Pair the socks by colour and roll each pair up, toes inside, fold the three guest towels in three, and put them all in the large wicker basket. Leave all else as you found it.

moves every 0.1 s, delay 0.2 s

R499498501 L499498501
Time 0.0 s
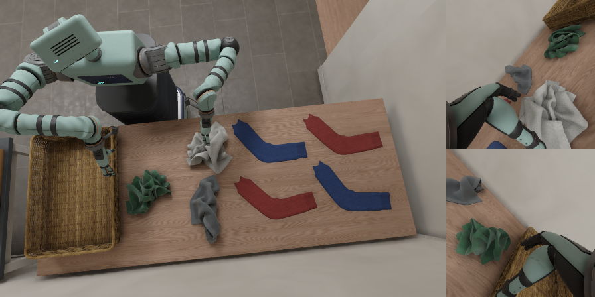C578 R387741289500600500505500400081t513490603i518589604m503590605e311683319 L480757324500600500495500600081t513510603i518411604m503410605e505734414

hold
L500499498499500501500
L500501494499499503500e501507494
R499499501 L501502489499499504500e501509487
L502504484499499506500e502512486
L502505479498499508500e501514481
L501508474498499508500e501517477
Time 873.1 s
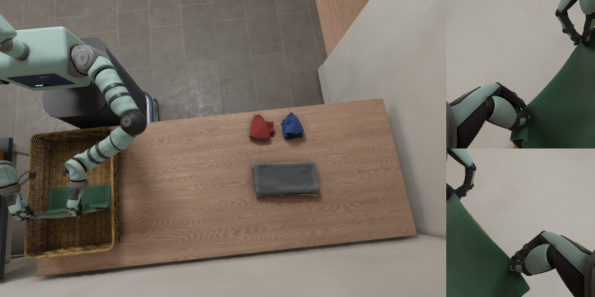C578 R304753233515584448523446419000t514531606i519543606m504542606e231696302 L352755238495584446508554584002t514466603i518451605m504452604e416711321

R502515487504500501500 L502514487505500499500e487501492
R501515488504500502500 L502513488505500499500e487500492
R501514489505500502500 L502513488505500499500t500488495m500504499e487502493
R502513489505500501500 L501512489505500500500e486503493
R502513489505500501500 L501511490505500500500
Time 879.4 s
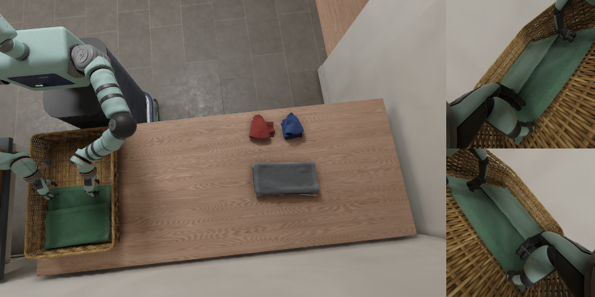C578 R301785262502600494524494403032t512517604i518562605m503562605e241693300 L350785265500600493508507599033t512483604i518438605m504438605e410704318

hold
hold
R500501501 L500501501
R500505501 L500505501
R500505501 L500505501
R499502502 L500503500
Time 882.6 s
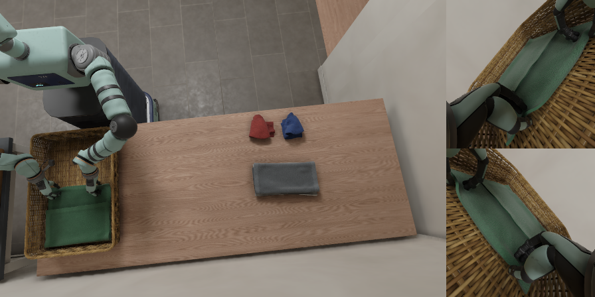C578 R301790261502600493524493403017t513525604i518554605m503556605e241697299 L350790265500600493509507599016t513474604i517446605m504445605e410708317

Rt499495500 Li501495501
Rt499497501i500502501m500501501 Lt500503500i500498500m500499500
Rt500502500i500499500m501500500 Lt500499500i500499500
R499500501t500508498i500494499m500498499 Lt501492499i500505499m500503500
R499501501t501514496i500491497m500496498 Lt501485496i500509497m500505498
Rt501512497i500492498m500496499 L500501500t502481494i499512497m500506498
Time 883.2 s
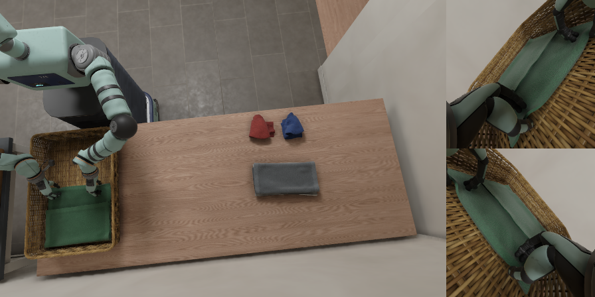C578 R301790261502600493524493403018t513525604i517556605m504556605e241697299 L350790265500600493509507599021t513478604i518444605m504443605e410708317

Rt501511496i500492497m500496499 Lt501486495m500505498
R500500502t501509497i500493498m500497500
Rm500497500 Lt500493498i500507498m500503500
R500501501t501505498i499494499 Lt500494498
Rt500503499i499495499 Lt500495499i500506499
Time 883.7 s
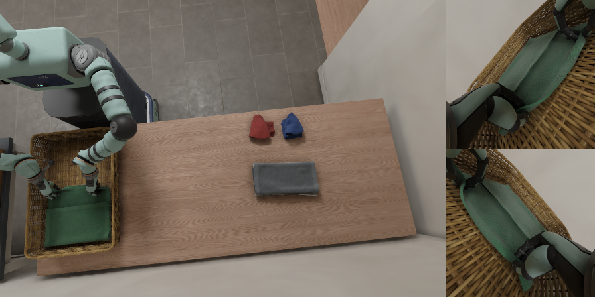C578 R301790261502600493524493403002t513536601i518550604m504551604e241697299 L350790265499600493509507599002t514464601i517451604m504448603e410708317

Rt500501500i500497499m500499500 Lt499498500i500504499
Rt501505499i500495499m500498500 Lt500495498i500506498m500503499
Lt500495498
Rt501510496i499492497m500497499 Lt500491497i500509497m500505499
R499500502t501511495i499491497m500496499 Lt500490496
Rt501512495
Ri500490497 Lt500489495i499510496m500505498
Rm500496499 L500500502
R500501501
R500501501
hold
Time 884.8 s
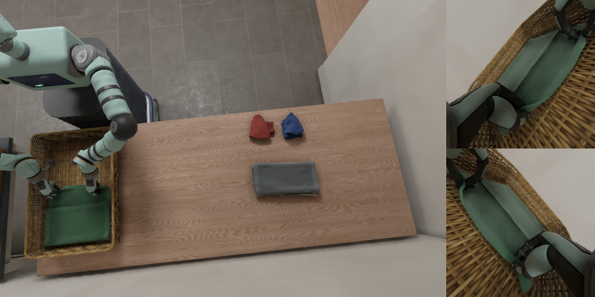C578 R301790261502600493524493403001t513535602i518548604m503549604e241697299 L350790265499600493509507599001t515464602i517452604m503450604e410708317

R500500501t501512495i499490496m501496499
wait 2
R499498501499500500500 L501498501
R499495500498499500500 L501495501499500500500
R500490499497499499500 L501490500497500500500t500489496
R501486499496499499500t502513495 L500486500495500500500
R500483499495500499500 L500483500494499500500
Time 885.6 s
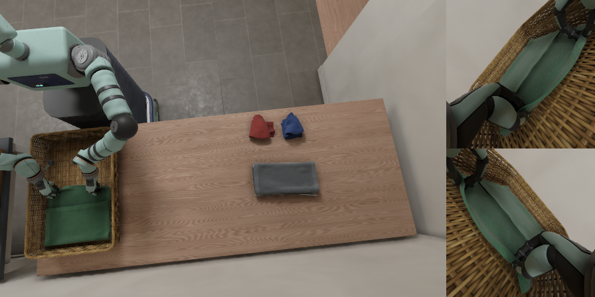C578 R301788261502600491525490404001t513535602i517548604m504548604e240696299 L350788265499600491509509599000t515464602i517452604m503451604e411707318

R500481498494500498500m500496498 L501482500495499501500m501505498
R500480497494499498500i500489496m500495498 L501480499494500501500
R500478496493500498500e497491503 L500478497493500500500t500489495
R501475496492500498500 L500476496492500500500
R501474496492500498500t501513494 L501474496491500501500e505491504
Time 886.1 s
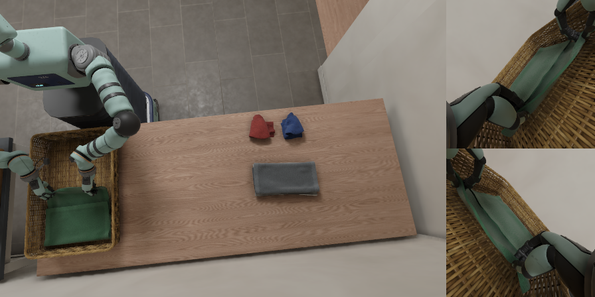C578 R302778258506598480525479405000t513535603i517548605m504549605e237692301 L350778263499598480508520598000t515464602i517452604m504451604e414704320

R500472495491500498500 L501471495491500501500e504490504
R500470494491500498500 L501470494491500501500e504491504
R501469494491500498500 L501469493491500501500e503490504
R501469494491500498500 L501469493491500501500
R500469494492500498500 L501468493492500500500
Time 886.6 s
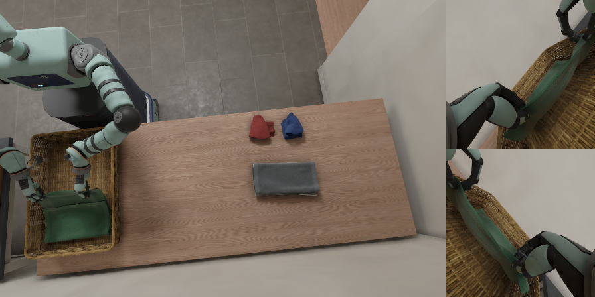C578 R302762254509593464524463410000t513536603i517548605m504548605e233687304 L351762259497593463507537593000t515464602i517452604m504451604e417698323

R500469494493500498500 L500469494493500500500
R501468493494500498500e497487506 L500468494493500501500
R501467493494500498500e500486506 L501467493493500501500
R501467494494500499500e499488506 L501467493494500500500
R500466494494500499500e497488507 L501467493494500500500
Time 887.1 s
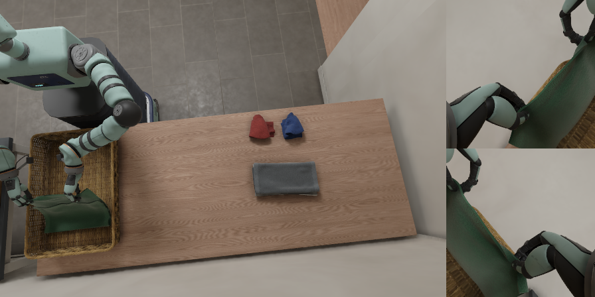C578 R303745250513587452522450416000t513536603i517548605m504549605e230680307 L351745254496587451507549587000t515463602i517452604m504451604e419692326

R500466493495500498500e498488507 L501466493495500501500
R501466493495500499500 L500465493495500501500
R501467493495500499500 L500467493495500500500e498486504
R501467493495500499500 L501467493495500500500
R500467493496501499500 L501467493495500500500
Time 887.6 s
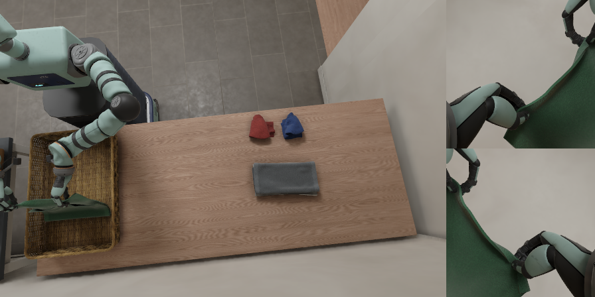C578 R303727245515581444521442421000t513536602i517548605m504549605e228673312 L352727249496582443507558581000t515463602i517452604m504451604e419684329

R500468493496500499500e501490506 L501468493496500500500
R501468493496500499500e502489506 L501468493496500501500
R501467494496500499500e501490506 L501467494496500501500
R501466494496500499500e502491505 L501466494496500500500
R501466494496500499500e503491505 L501467494496500500500
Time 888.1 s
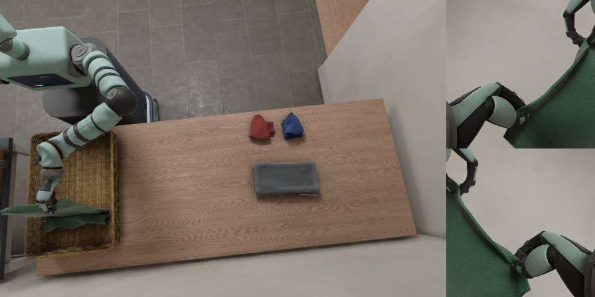C578 R304709240516577438520436426000t513536602i517548605m504549605e228667316 L353709245495577436506564577000t515463602i517452604m504451604e418678331

R501467494496500499500 L500468494496500500500
R501469494497500499500 L501469493496500500500
R501472493497500499500 L501472493497500500500
R501475492497500499500 L501475492497500501500
R501479491497500499500 L501479491497500501500
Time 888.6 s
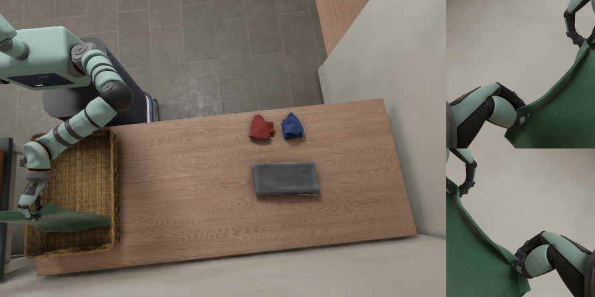C578 R305692236517573434519431430000t513536602i517548605m504549605e229662319 L353692240495573432506568573000t515463602i517452604m504451604e417673333

R501484490497500499500 L501484490
R501487488 L501487488498500500500e491497495
R501489486498500500500e511499496 L502489486497500500500
R501490484498500500500 L502489484
R502490483498500499500 L502490483498500500500
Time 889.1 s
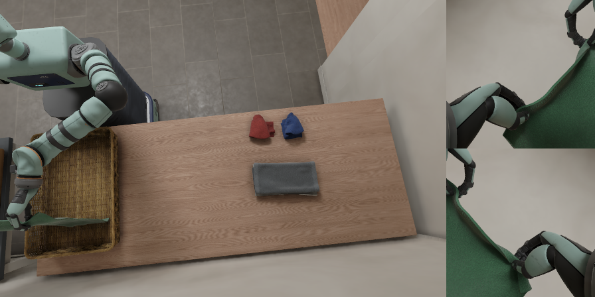C578 R306684229518570431518428432000t513536602i517548605m504549605e233661318 L354684233494570429506571570000t515463602i517452604m504451604e413672331

R502491481498500499500 L501492481498500500500
R501492479498500500500 L501493479498499500500
R502494478498500500500 L502493478498499500500
R502495478 L502494478498500500500
R501496482498500499500 L502496482
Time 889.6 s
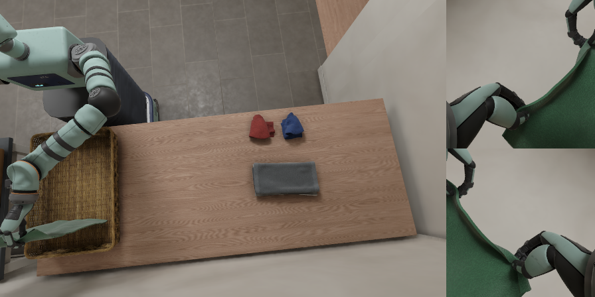C578 R307680217519568429518427434000t513536602i517548605m504549605e239664314 L355680221495568427505573568000t515463602i517452604m504451604e407673326

R501497488 L501498488
R500497495 L500498495499500500500e492500496
Le496499499
hold
hold
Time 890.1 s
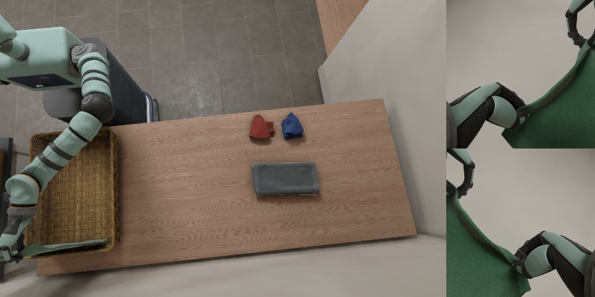C578 R307680210519567428517425436000t513536602i517548605m504549605e243666311 L356680214494567426506574567000t515463602i517452604m504451604e403674323

R500499501
hold
hold
hold
hold
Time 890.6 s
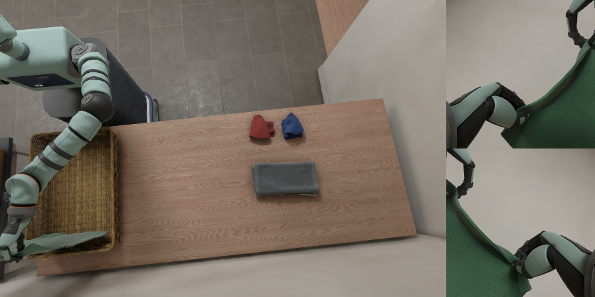C578 R307680210519567428517425436000t513536602i517548605m504549605e243666311 L356680214494567426505574567000t515463602i517452604m504451604e403674323

hold
hold
hold
hold
hold
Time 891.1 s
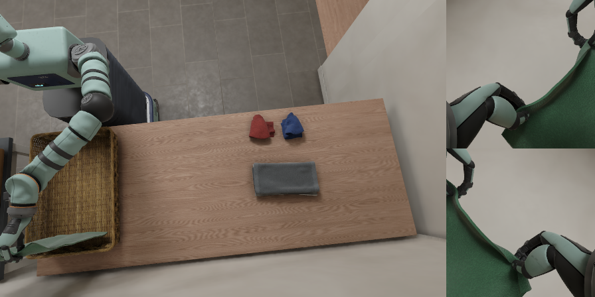C578 R307680210519567428517425436000t513536602i517548605m504549605e243666311 L356680214494567426505574567000t515463602i517452604m504451604e403674323

hold
hold
hold
hold
hold
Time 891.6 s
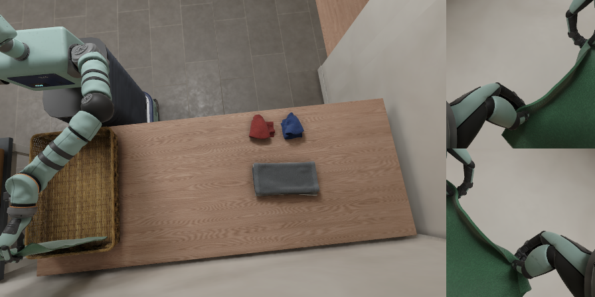C578 R307680210519567428517425436000t513536602i517548605m504549605e243666311 L356680214494567426505574567000t515463602i517452604m504451604e403674323

hold
hold
hold
hold
hold
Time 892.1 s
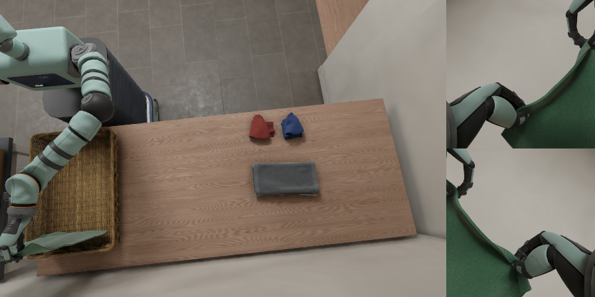C578 R307680210519567428517425436000t513536602i517548605m504549605e243666311 L356680214494567426505574567000t515463602i517452604m504451604e403674323

hold
hold
hold
hold
hold
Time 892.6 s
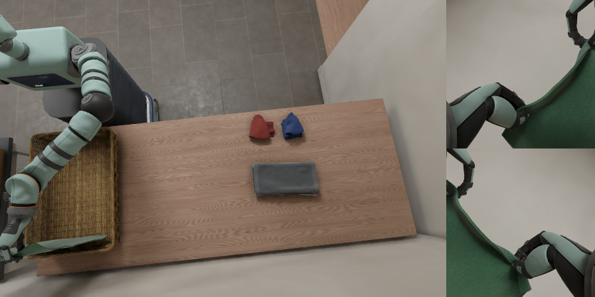C578 R307680210519567428517425436000t513536602i517548605m504549605e243666311 L356680214494567426505574567000t515463602i517452604m504451604e403674323

hold
hold
hold
hold
hold
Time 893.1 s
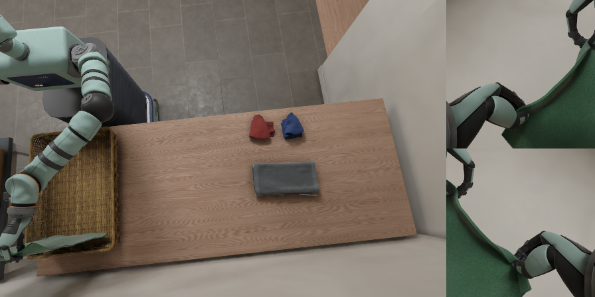C578 R307680210519567428517425436000t513536602i517548605m504549605e243666311 L356680214494567426505574567000t515463602i517452604m504451604e403674323

hold
hold
hold
hold
hold
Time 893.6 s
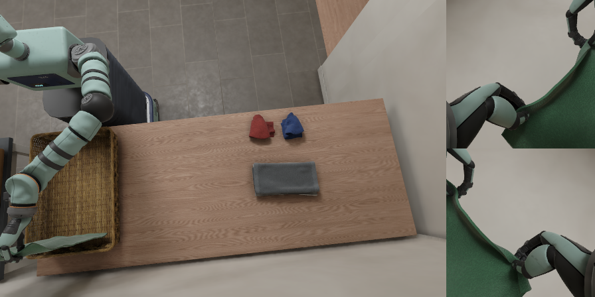C578 R307680210519567428517425436000t513536602i517548605m504549605e243666311 L356680214494567426505574567000t515463602i517452604m504451604e403674323

hold
hold
hold
hold
hold
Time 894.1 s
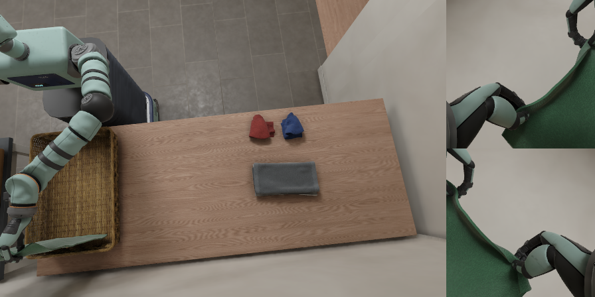C578 R307680210519567428517425436000t513536602i517548605m504549605e243666311 L356680214494567426505574567000t515463602i517452604m504451604e403674323

hold
hold
hold
hold
hold
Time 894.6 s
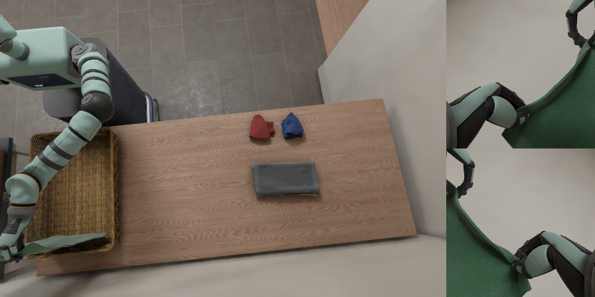C578 R307680210519567428517425436000t513536602i517548605m504549605e243666311 L356680214494567426505574567000t515463602i517452604m504451604e403674323

R500499499 L501499499
R501500496500501500500e512500497 L502499497
R502501494e513501496 L502501495
R504500493e513505494 L503501493
R503501492500500501500e512507494 L503501493
R502502493 L503502494
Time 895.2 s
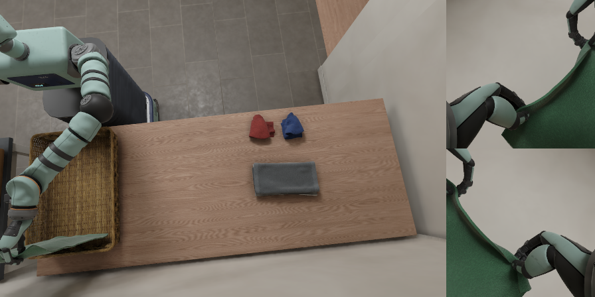C578 R308680207519567428516426435000t513536602i517548605m504549605e247666310 L357680212494567426505574567000t515463602i517452604m504451604e401675322

R501501495 L502502495
R500503496 L501503496
R500503497 L500502497
R501503497 L500503497
R501504498 L501504498
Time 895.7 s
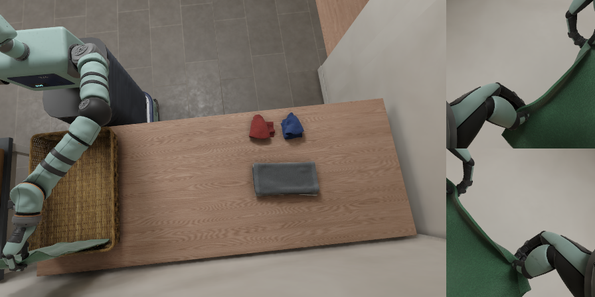C578 R309682203518567428517426435000t513536602i517548605m504549605e250669308 L358682208494567426505574567000t515463602i517452604m504451604e400677320

R500505499 L501504499
R499504501 L500504501
R499504503 L499504503
R499504504 L499504505
R499505505 L499505505
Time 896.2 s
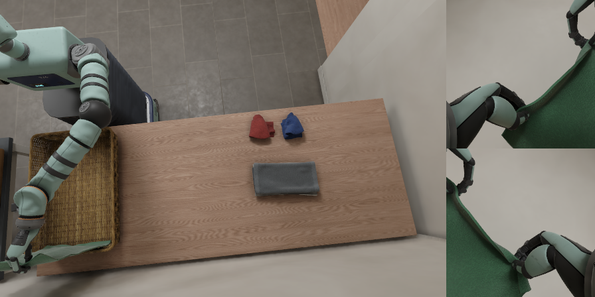C578 R310686202518567428517426435000t513536602i517548605m504549605e250671307 L358685206494567426506574567000t515463602i517452604m504451604e400679319

R499505507 L499505507
R499504509501500500500 L499504509
R499503512 L499504512501500500500
R499503514 L498504514
R498504515501500500500 L498504515
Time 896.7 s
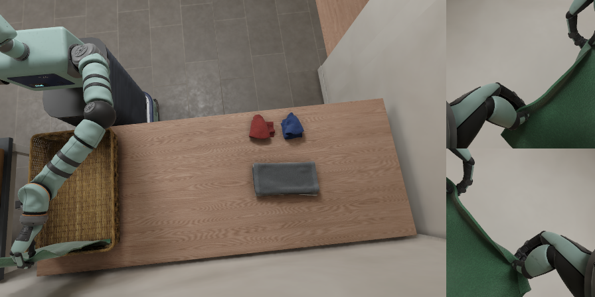C578 R309689205518568429517426435000t513536602i517548605m504549605e246671307 L358689209494567426505574567000t515463602i517452604m504451604e404680320

R498505516 L498505515501500500500
R498506515501500500500e493498503 L499506515
R498508514 L498507515501500500500
R498510515 L498509515e506501503
R498512516501500500500 L498512515
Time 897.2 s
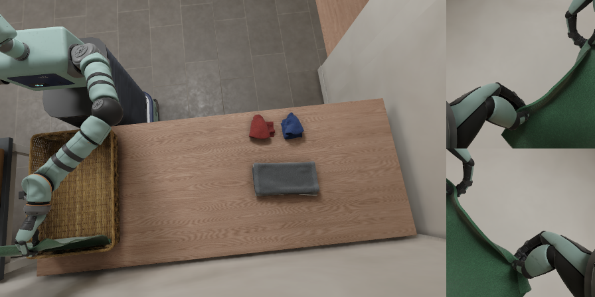C578 R308692212518568429517427434000t513536602i517548605m504549605e241670309 L357693217494568427505573568000t515463602i517452604m504451604e409681323

R498513515 L498513515501500500500
R498514515 L498514516
R498514515501500500500 L498514516
R499514516 L498514515501500500500
R499514516 L498514515
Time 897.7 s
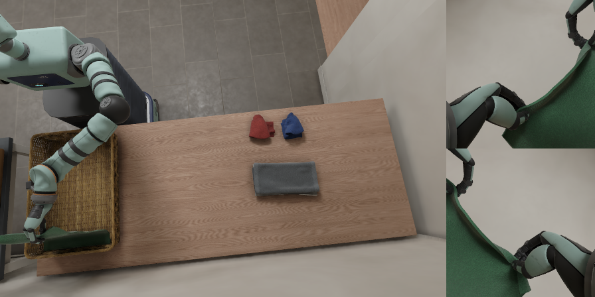C578 R307700220518569430517428433000t513536602i517548605m504549605e235673309 L356700225494569428505572569000t515463602i517452604m504451604e414684325

R498513516501500501500e497502500 L498513516
R498514516e496501501 L498513516501500500500
R498514517e495504500 L498514517
R497514516501500500500 L498514517e505504502
R498513515 L498513516
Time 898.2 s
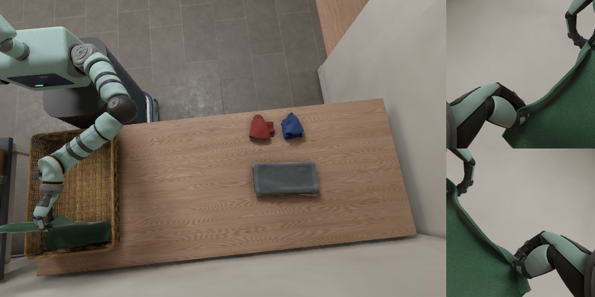C578 R307709228517570431518429432000t513536602i517548605m504549605e231674310 L355709233494570429505571570000t515463602i517452604m504451604e418687327

R499513514 L498513514501500499500
R499513512 L499513511
R499511509 L499511508
R499510507 L499510507
R499510506 L500510506
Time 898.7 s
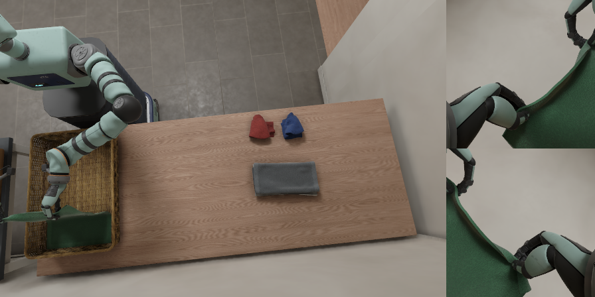C578 R306717235517571431518429432000t513536602i517548605m504549605e229678309 L354717240495571429505571570000t515463602i517452604m504451604e420690327

R499509504 L500509504
R500508502 L499509502
R500508499 L499509499
R500509495e506503496 L500508495
R501509491e508505495 L501508491e495504495
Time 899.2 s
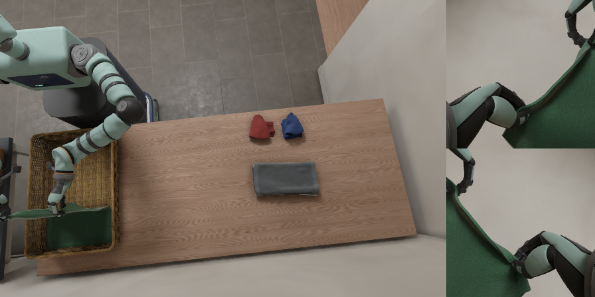C578 R306723237517571431518429432000t513536602i517548605m504549605e229681308 L354723242495571429506571570000t515463602i517452604m504451604e421694327

R501508488 L502508488e494505494
R501509487 L501509487e493507493
R501509487 L500509487
R500510488 L501510488
R501511489500500500500 L501511489
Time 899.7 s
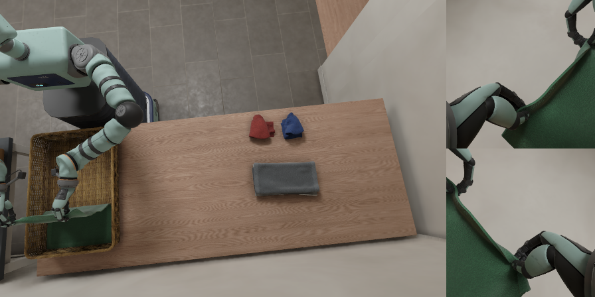C578 R306729230517571432518429431000t513536602i517548605m504549605e232685305 L355729235495571430506571571000t515463602i517452604m504451604e418697324

R501511489 L501511489
R501511488 L501512488
R501512487 L501512487
R500513487e511511494 L502512487
R501513488 L501513488
